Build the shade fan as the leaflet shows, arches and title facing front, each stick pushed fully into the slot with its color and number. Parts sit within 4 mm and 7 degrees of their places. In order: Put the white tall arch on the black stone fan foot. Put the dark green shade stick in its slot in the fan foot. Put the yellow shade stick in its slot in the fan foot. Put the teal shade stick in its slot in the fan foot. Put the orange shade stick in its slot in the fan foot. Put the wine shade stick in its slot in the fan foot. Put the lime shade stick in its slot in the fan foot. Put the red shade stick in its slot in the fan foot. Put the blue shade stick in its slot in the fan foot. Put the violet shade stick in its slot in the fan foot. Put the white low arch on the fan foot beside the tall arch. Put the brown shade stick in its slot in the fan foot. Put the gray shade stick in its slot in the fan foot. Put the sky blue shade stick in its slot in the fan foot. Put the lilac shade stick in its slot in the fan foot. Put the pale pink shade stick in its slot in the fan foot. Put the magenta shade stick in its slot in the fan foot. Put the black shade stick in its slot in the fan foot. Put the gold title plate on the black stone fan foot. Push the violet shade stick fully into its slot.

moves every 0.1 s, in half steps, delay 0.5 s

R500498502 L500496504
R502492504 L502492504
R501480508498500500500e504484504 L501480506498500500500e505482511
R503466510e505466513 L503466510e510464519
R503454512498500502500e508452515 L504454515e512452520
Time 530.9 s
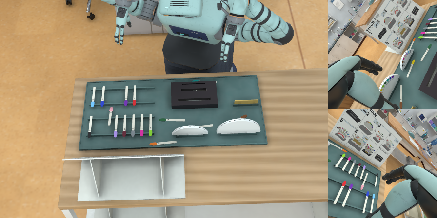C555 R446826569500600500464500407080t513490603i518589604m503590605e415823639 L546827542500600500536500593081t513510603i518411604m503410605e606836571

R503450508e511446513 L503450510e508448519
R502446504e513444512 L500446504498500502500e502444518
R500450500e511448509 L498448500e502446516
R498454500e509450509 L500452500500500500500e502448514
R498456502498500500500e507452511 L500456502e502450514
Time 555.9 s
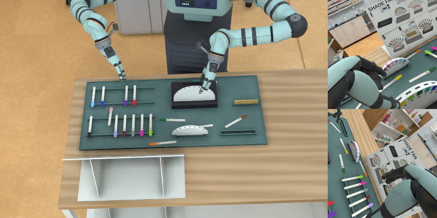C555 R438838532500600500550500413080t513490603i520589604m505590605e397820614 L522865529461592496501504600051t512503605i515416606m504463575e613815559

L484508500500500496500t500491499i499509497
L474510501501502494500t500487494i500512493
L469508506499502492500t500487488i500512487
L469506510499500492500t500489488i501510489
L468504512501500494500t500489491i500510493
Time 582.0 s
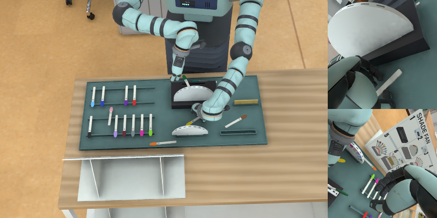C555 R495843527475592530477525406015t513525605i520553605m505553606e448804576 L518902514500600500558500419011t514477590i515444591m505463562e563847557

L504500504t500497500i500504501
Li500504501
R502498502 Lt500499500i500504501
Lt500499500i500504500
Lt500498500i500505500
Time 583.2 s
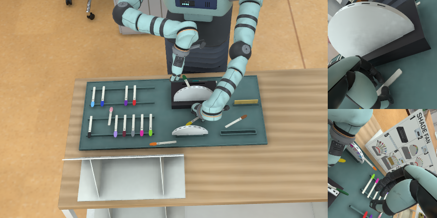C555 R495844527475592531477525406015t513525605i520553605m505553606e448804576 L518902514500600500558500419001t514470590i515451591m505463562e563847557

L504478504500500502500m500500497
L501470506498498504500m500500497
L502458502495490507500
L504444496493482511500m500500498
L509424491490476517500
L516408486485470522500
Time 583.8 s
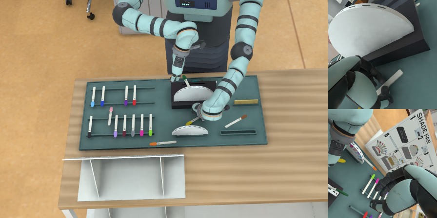C555 R495844527475592531477525406015t513525605i520553605m505553606e448804576 L519900514500600500558500419000t515470591i516452592m505463559e565847556

L522398486483464524500
L529394493485462526500
L541400513485462526500
L550410536483462526500
L557432561483464526500
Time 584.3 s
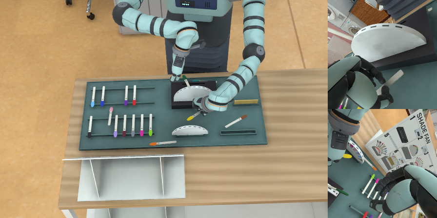C555 R495844527475592531477525406015t513525605i520553605m505553606e448804576 L520883511488599489572501431000t515470591i516452592m505463557e584848555

L561452580483464526500
L555464581485468524500
L544470572488472521500
L532472550490478517500
L521474531495486511500
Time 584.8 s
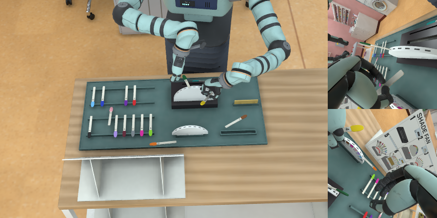C555 R495844527475592531477525406015t513525605i520553605m505553606e448804576 L532858517474590465591511460000t515470591i516452592m505463556e613851564

L508484515497492506500
L502492504500498502500
hold
L498498502
R500496504500502498500 L498498504
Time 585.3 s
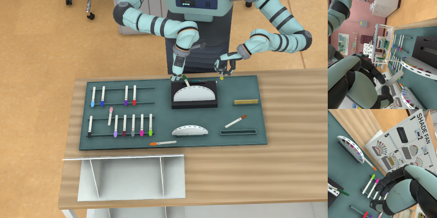C555 R495843527475592531477525406015t513525605i520553605m505553606e448804576 L543850532470580448595524481000t515470591i516452592m505463556e632856580

R508494501501506492500
R518492498504512486500
R529490495507518479500
R539488494507522471500
R545488493508526465500
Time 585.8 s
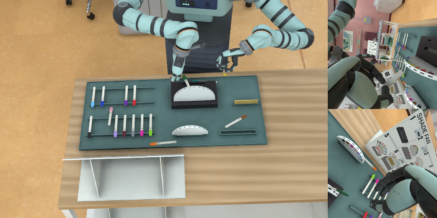C555 R495843527475592531476525406015t513525605i520553605m505553606e448804576 L544849533469579447595525482000t515470591i516452592m505463556e632856581

R547486491509528461500
R549486492509530461500
R549488494511530461500
R549488494511530461500
R551488494509530461500
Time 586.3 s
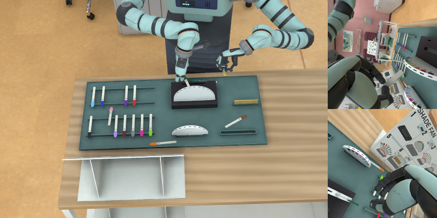C555 R505841525503592539467538414015t513525605i520553605m505553606e453804575 L544849533469579448595525482000t515470591i516452592m505463556e632856581

R551488494509530459500
R549488496509530461500e503530494
R545490497508528465500
R541492497508524469500
R530492498505518474500
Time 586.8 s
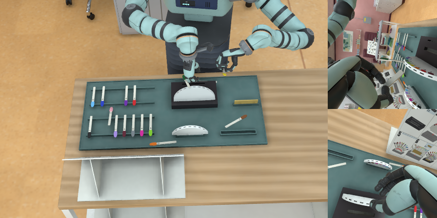C555 R522838522547578540462559429015t513525605i520553605m505553606e457807573 L544849533469579448595525482000t515470591i516452592m505463556e632856581

R522494501504512480500
R510494501501506490500
R500496502
hold
hold
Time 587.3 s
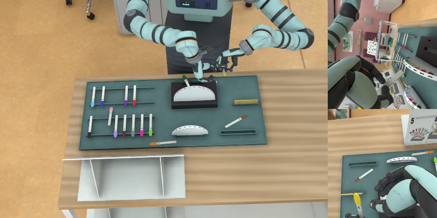C555 R534836520576557531467575443015t513525605i520553605m505553606e457813572 L544849533469579448595525482000t515470591i516452592m505463556e632856581

hold
hold
hold
R497496506
hold
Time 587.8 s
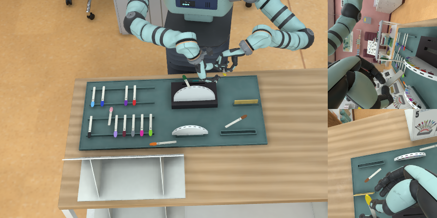C555 R536835520580552529470578445015t513525605i520553605m505553606e457814572 L544849533469579448595525482000t515470591i516452592m505463556e632856581

R498498504
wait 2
R501502508498506500500
R506508515494510499500
R512510516494508499500
R516510514
R519510510500502500500
R519510508
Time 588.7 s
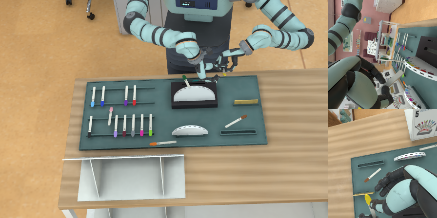C555 R537836520581552527469577445015t513525605i520553605m505553606e456814572 L544849533469579448595525482000t515470591i516452592m505463556e632856581

hold
R500500504
R498498504
hold
Rt499501500i499499500m499498500
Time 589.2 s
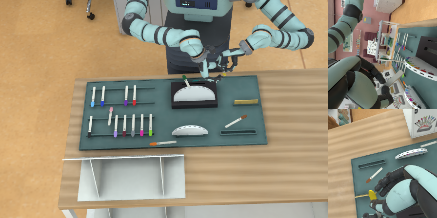C555 R541839523582553522466576444015t513525605i520553605m505553606e456816572 L544849533469579448595525482000t515470591i516452592m505463556e632856581

Rt500505499i499497499m499497499
Rm499497499
Rt500505499i499497499m499497499
Rt500504500i499497499m499497499
Rt500504500i499497499m500497499
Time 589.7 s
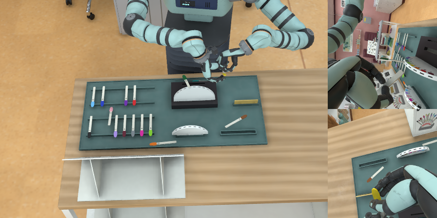C555 R542840523582553522466576444015t513525605i520553605m505553606e457816572 L544849533469579448595525482000t515470591i516452592m505463556e632856581

Rt501504499i499497499m500497498
Rt501505499i499497499m500497499
Rt501505498i500497498m500497498
Rt501505498m500497498
Rt501506498i500497499
Ri500497499
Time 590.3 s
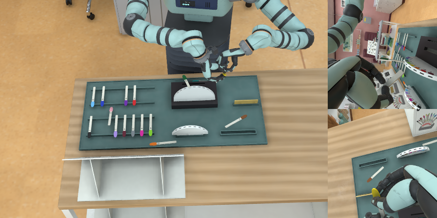C555 R542840523582553522466576444002t513533604i518548603m504548604e457816572 L544849533469579448595525482000t515470591i516452592m505463556e632856581

hold
Lm500500499
Ri499497498m500498499 Lt500499500i500501500m500500499
Lt500501500i500499500m500500501
Lt500502500i500498500m500500501
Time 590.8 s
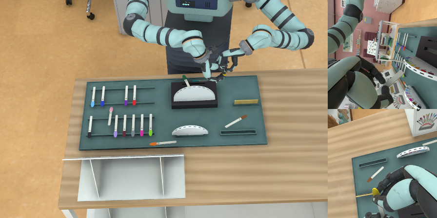C555 R542840523582553522466576444000t514535603i519546602m503546602e457816572 L544849533469579448595525482000t515470591i516452592m505463556e632856581

Lt500503500i500497500
Lt500506500i499493500m500500502
Lm500500504
Lm500500504
Li499498500m500500503
Lm500500502
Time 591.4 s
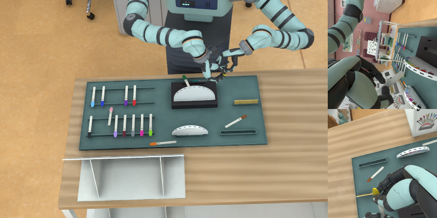C555 R542840523582553522466576444000t514535603i518546602m503546602e457816572 L544849533469579448595525482002t515472591i516450592m505463557e632856581

L500494504
L503486510
L506476517
L510470521502500496500
R498496504498500500500 L513470524507498493500
R492494513490496499500 L520484533516496486500
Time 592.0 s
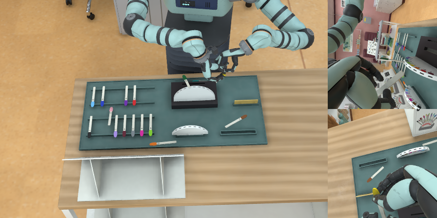C555 R542840523582553522466576444000t514535603i518547602m503546602e457816572 L544849533469579448595525482010t515477591i514444592m505463562e632856581

R487492525482490500500 L529508544523496477500
R483486538472484501500 L533542544528496471500
R482480550464480502500 L536572538534494468500e514476514
R481476556457476503500 L534588532536494464500e505488505
R479478558455472503500 L531592530534494464500e498494496
